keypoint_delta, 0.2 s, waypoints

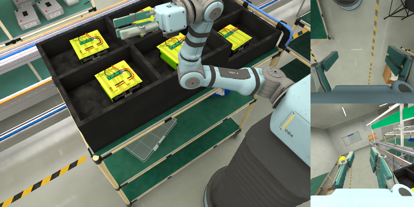R -94 360 467, -92 -3 -38, -37 33 87, 44. L 171 998 -94, 0 100 0, 54 0 -84, 120. Camera 2032, -5 82 57, 100 6 0

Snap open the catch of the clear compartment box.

R500510500501500499501500499 L500510500
